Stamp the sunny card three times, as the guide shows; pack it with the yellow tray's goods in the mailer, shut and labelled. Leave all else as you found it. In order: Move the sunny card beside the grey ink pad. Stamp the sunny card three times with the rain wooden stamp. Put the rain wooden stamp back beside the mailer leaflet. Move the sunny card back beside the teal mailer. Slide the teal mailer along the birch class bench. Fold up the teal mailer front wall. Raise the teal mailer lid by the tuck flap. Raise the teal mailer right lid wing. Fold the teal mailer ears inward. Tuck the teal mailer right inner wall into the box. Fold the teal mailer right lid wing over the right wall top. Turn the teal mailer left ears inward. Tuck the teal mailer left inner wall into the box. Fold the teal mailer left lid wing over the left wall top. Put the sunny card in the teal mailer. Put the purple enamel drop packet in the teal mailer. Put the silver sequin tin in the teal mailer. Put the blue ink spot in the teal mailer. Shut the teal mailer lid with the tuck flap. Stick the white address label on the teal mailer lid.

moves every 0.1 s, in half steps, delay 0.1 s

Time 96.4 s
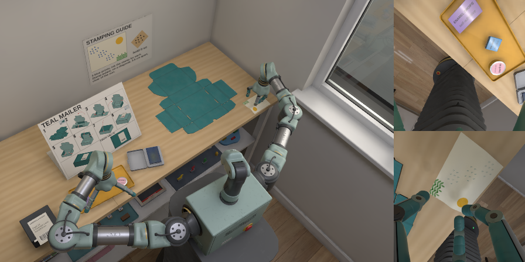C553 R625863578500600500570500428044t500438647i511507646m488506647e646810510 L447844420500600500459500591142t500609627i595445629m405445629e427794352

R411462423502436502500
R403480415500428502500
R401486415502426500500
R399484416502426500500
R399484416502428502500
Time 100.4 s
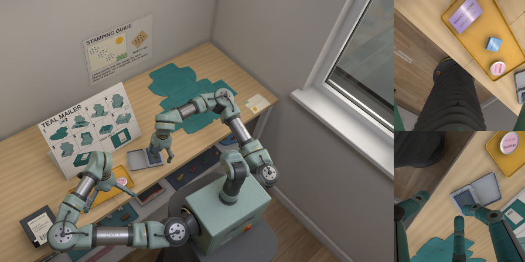C553 R497842471492599507425490565044t500438647i511507646m488507647e562787504 L447844419500600500459500591142t500609627i595445629m405445629e427794352

Rt500499500i504502501m497502501
Rt500494501i518510506m483510506
Rt500490501i539522506m462522506
Rt500485500i551529500m449530500
Rt500487499i544526494m456526494
Rt500490499i528516493m472516493
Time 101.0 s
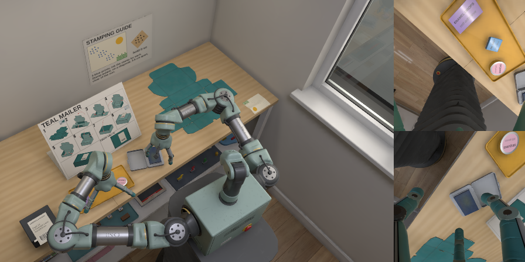C553 R497842471492599507425490565114t500425648i552530652m448530653e562787504 L447844419500600500459500591142t500609627i595445629m405445629e427794352

Rt500494499
hold
hold
Rt500501500
B502495499
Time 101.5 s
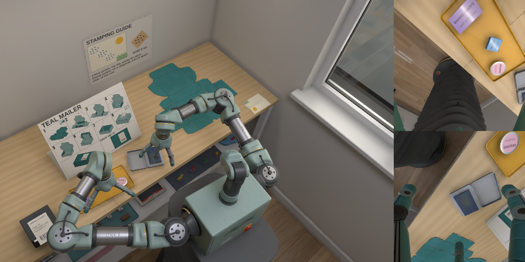C553 R497842471492599507425490565142t500417646i571541647m429541647e562787504 L447844419500600500459500591142t500609627i595445629m405445629e427794352

B505487497
B510477495
B514469492
B518460490
B521451488
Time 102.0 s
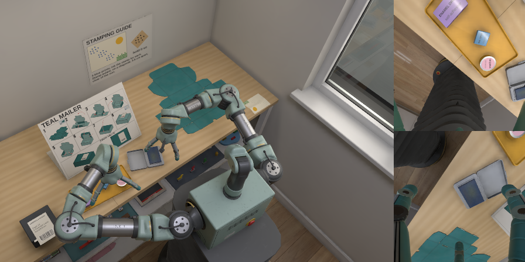C553 R504842481492599507426490566142t500418647i571541647m429541647e569787512 L453844430500600500461500592142t500609627i595445629m405445629e431794362

B523444487
B525440486
B527436485
R502496498 B529433484
B529431483
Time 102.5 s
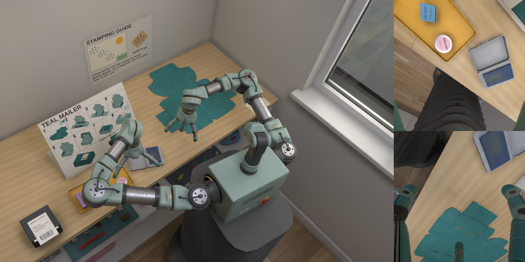C553 R526842510493599507429490570142t500418647i571541647m429541647e591787536 L473844462500600500465500594142t500609627i595445629m405445629e447794393

B528432483
B528433484
B527436485
B525441486
B522447487
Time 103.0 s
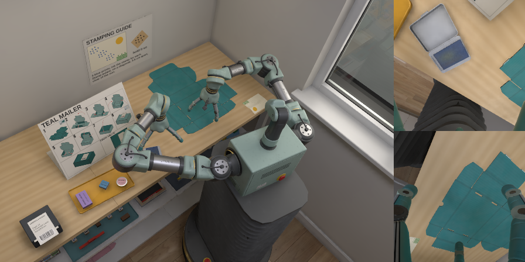C553 R554842543493599508433490574142t500418647i571541647m429541647e619786565 L497844497500600500471500596142t500609627i595445629m405445629e467794430

B520454489
B517462491
B513471493
B508480495
B504490498
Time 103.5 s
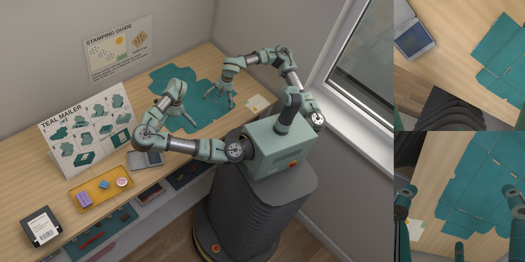C553 R571842562493599508436490576142t500418647i571541647m429541647e638786583 L513844518500600500474500597142t500609627i595445629m405445629e482794453

hold
hold
hold
hold
hold
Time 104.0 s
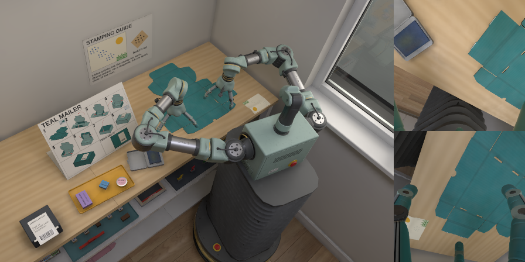C553 R571842562494599508436490576142t500418647i571541647m429541647e641786585 L513844518501600500474500597142t500609627i595445629m405445629e484794455

hold
hold
hold
R502498498
R502504500e500508500 L502504500e500506504
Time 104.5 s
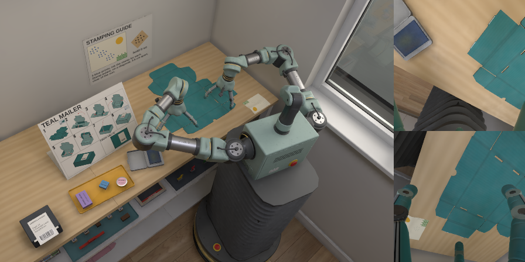C553 R572842562493599508436490576142t500418647i571541647m429541647e641786585 L514844519500600500474500597142t500609627i595445629m405445629e484794456

R504518500e500522500 L504516500e500520504
R504536500e498540500 L504536500e500538504
R504552498e498554502 L504552498e500552504
R502558498e498560502 L502558498e498556504
R502552498e498554500 L502552498e500552504
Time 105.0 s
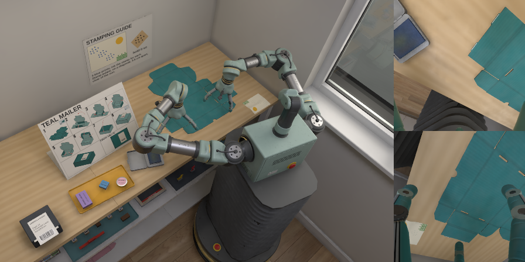C553 R572849563493599508436490576142t500418647i571541647m429541647e641792585 L514851519500600500474500597142t500609627i595445629m405445629e484799456

R502550500e498554500 L502548500e500552504
R504544500e500550498 L504544500e500550504
R504534500e500544498 L504534500e500544504
R504516498
hold
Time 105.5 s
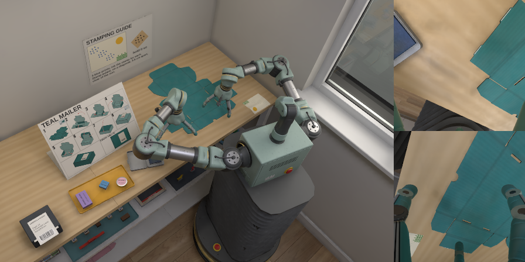C553 R572860563494599508436490576142t500418647i571541647m429541647e641804585 L514862519500600500474500597142t500609627i595445629m405445629e484812456

hold
hold
hold
R502500500
Rt500506500i495497500m505497500 L504490508500498500500
R502504498t500512500i489494500m510494500 L509468538500494500500
